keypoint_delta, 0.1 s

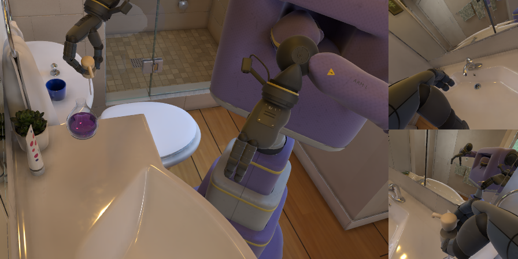R -163 590 730, 21 90 -38, -83 -3 -55, 24, tips 17 19 105, 26 58 107, 7 58 107. L 179 537 459, 0 100 0, 42 0 91, 83, tips 17 11 104, 26 -92 107, 7 -92 107. Camera 858, 11 72 68, 99 -15 0

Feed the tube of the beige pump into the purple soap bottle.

R474504527493494481517496501t499526492i500482492m500490497 L500500500500500500500500500
